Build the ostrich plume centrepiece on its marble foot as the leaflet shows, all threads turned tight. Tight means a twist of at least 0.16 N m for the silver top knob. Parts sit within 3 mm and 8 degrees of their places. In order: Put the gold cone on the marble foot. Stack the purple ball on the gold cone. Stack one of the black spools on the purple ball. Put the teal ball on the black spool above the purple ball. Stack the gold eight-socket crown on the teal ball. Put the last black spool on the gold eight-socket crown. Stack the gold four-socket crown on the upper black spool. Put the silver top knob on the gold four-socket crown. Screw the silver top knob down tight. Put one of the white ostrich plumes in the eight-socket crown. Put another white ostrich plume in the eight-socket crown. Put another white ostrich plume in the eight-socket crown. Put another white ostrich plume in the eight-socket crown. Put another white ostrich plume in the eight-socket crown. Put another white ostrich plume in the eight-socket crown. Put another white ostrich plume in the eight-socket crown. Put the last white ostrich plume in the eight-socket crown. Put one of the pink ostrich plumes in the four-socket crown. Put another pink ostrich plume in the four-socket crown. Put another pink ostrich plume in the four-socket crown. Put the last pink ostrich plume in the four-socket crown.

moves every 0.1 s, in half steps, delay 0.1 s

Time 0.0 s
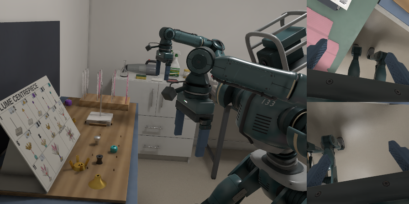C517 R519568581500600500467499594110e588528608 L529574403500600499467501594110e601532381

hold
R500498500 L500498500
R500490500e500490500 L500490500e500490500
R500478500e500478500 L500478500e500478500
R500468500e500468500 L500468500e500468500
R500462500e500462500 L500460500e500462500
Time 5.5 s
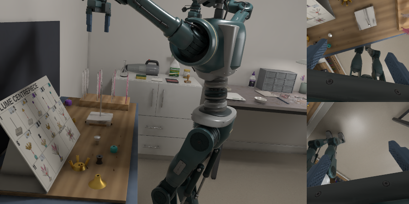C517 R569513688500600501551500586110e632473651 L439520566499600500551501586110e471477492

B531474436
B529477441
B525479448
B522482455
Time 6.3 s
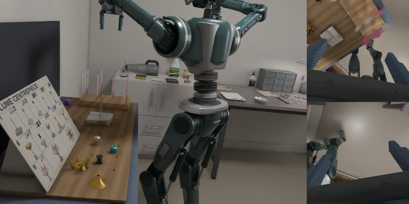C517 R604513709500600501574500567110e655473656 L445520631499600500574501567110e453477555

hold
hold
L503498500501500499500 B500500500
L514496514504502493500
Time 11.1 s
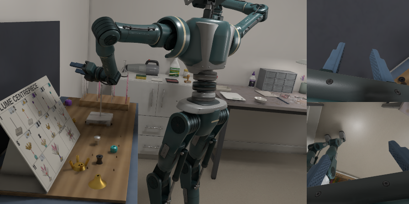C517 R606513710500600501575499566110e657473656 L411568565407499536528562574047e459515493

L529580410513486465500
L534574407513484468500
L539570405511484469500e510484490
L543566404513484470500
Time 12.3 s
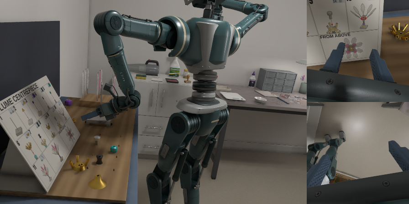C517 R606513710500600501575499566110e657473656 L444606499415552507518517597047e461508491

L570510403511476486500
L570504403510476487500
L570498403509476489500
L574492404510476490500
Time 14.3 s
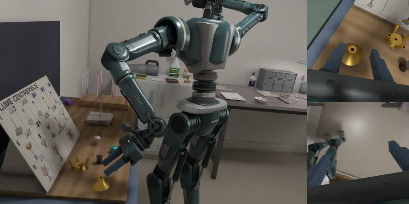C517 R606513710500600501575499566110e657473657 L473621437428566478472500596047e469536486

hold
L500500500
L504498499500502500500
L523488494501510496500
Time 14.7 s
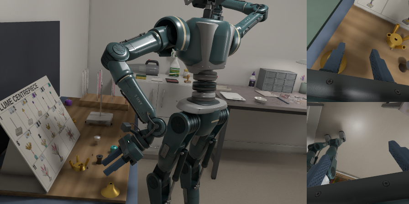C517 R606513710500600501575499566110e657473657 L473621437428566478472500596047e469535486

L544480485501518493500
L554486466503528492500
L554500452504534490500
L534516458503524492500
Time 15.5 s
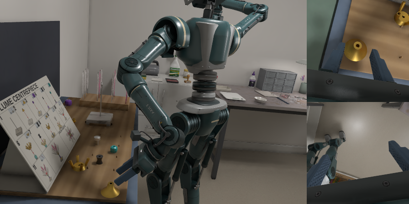C517 R606513710500600501575499566110e657473657 L485621427430571498497499600047e484546481

L483516500
L466532497
L463536497
L470530498
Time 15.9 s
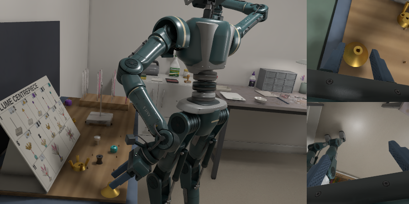C517 R606513710500600501575499566110e657473657 L481626427430571498497499600047e484547481

L484518501
hold
L500500500
L499498499500500500460
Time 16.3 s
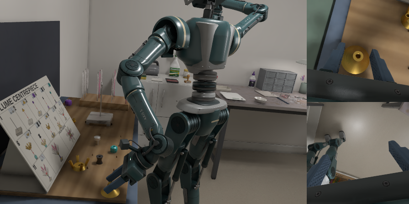C517 R606513710500600501575499566110e657473657 L478629427430571498496499600047e484548482

L499498499500500500460
L500500500500500500460
L500500500500500500466
hold
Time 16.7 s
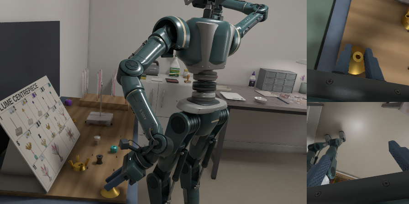C517 R606513710500600501575499566110e657473657 L478629427430571498496499600021e484548482

hold
hold
hold
hold
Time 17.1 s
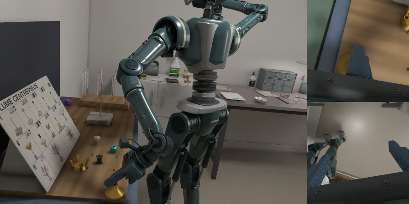C517 R606514710500600501575499566110e657473657 L477628427430571498497499600000e484548482

hold
hold
L500500500500500500500
hold
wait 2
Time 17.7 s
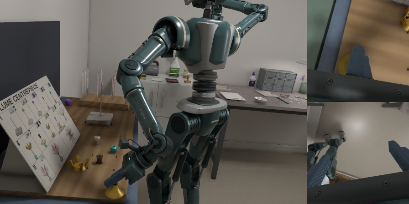C517 R606513710500600501575499566110e657473657 L477628427429571498497499600000e484548482

L500500500500500500540
L500500500500500500540
L500500500500500500540
L500500500500500500540
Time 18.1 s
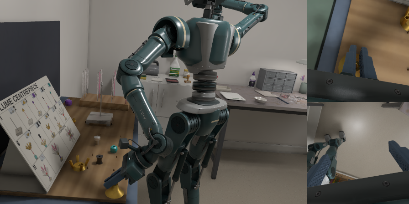C517 R606513710500600501575499566110e657473657 L477628427429571498497499600017e484548482

hold
hold
hold
hold
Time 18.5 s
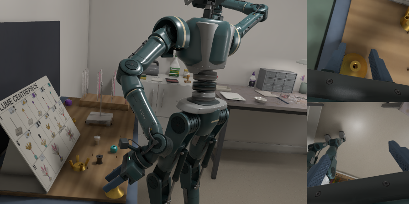C517 R606513710500600501575499566110e657473657 L477628427429571498497499600048e484548482

L506498500
L521494499
L533490499
L535488499501500499500
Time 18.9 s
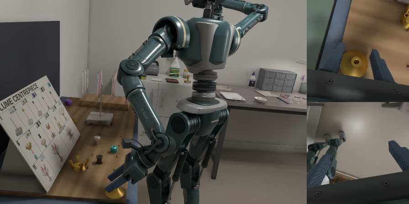C517 R606513710500600501575499566110e657473657 L481627427430571498497499600048e485548481

L530490499500500497500
hold
L504500501
hold
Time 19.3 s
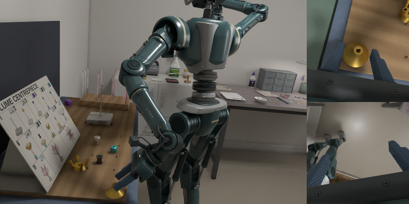C517 R606513710500600501575499566110e657473656 L485626427430572498497499600048e486548481

hold
L496506499
L492510500
L489512500
L489510500
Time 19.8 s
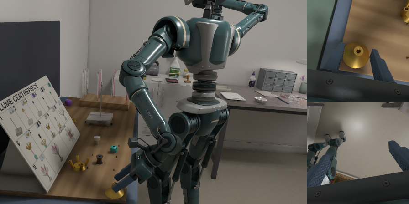C517 R606513710500600501575499566110e657473657 L484627426430572498497499600048e486548481

L493506501
hold
L500500500
L500500500500500500470
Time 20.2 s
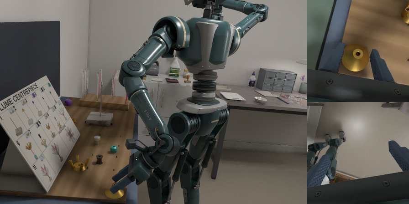C517 R606513710500600501575499566110e657473657 L483628427430572498497499600048e486548481

hold
hold
hold
hold
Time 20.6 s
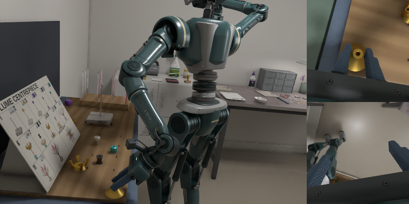C517 R606513710500600501575499566110e657473657 L483628427430572498497499600022e486548481

hold
hold
L500502500500500500496
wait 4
L501490499
L501476499
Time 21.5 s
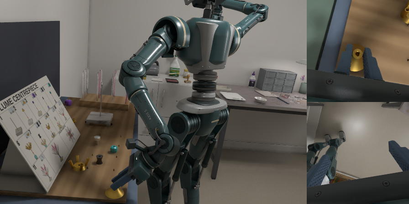C517 R606513710500600501575499566110e657473657 L483627427430572498496499600021e486548481

L499468499
L497472500
L500484500
hold
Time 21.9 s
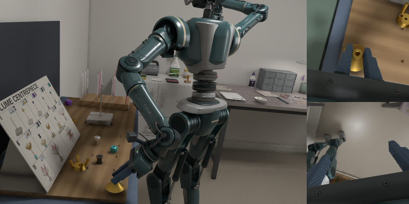C517 R606513710500600501575499566110e657473657 L483622426430572498496499600021e483545481

hold
hold
L501486499
L499472504501500499500
L484460532514498492500
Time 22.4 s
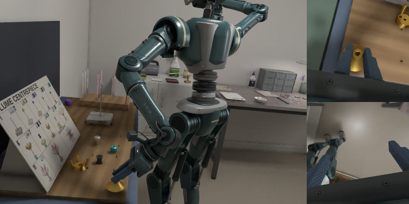C517 R606513710500600501575499566110e657473657 L483621426430572498497499600021e483544481

L467452566528496486500
L456456592533498485500
L451464602531500486500
L450468606531504486500
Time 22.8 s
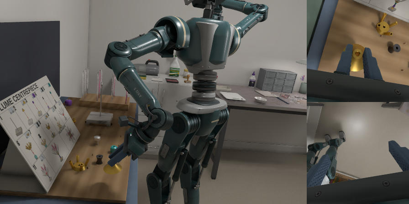C517 R606513710500600501575499566110e657473656 L477612438436577508494484599021e470532485

L450468606528508486500
L450468606530512487500
L451468607530516487500
L451466607528520489500e486420528
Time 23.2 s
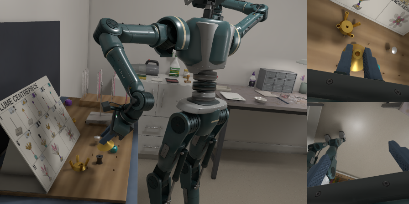C517 R606513710500600501575499566110e657473656 L465604464446578531496461592021e459509494

L453462606527524490500
L456460606525528492500
L458460609524532493500
L463458607524538496500
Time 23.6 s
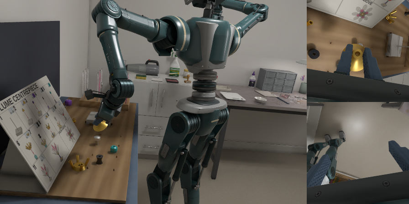C517 R606513710500600501575499566110e657473657 L455595487459574554509444583021e457494501

L464456606520542500500
L470454606517546506500
L474454605513550510500
L478454606510552516500
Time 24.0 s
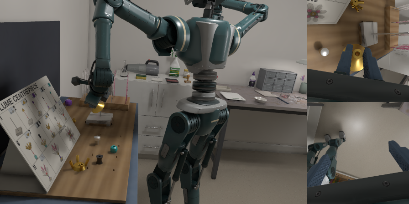C517 R606513710500600501575499566110e657473657 L447586510480564574535434567021e458483508

L484456606504554521500
L490458606500554528500e510450547
L494462605496554535500
L498468606494550540500
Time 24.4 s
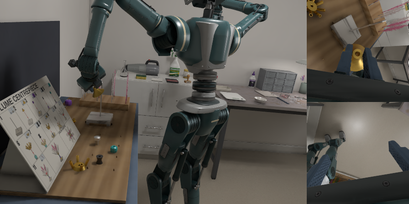C517 R606513710500600501575499566110e657473656 L444576533500561579570443544021e460472517

L501472606493546544500
L505480605491542548500e537454514
L507486603490538549500e545466478
L505492593491532545500e537488455
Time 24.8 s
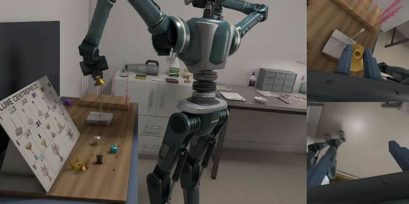C517 R606513710500600501575499566110e657473656 L444571554505566575593470520021e465464521

L504500578494524540500
L503510551497514523500
L503514528499506510500
L501510513
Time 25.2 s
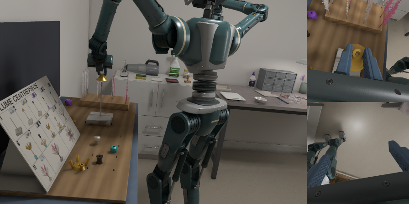C517 R606513710500600501575499566110e657473656 L445572572500571571600498502021e469464513

L500504503
hold
hold
L499502499
L499506499
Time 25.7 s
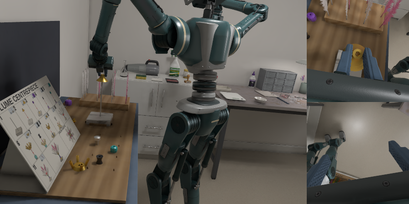C517 R606513710500600501575499566110e657473657 L445573573499571571600499502021e469465512

L499514499
L499524499
L500542500
L500558500
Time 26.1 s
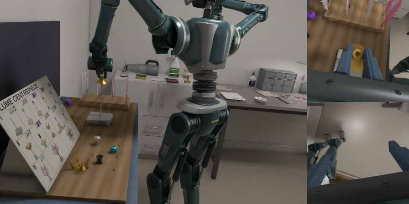C517 R606513710500600501575499566110e657473657 L445577572499571571600499502021e465471509

L500568500
L500570500
L500570500
L501570499
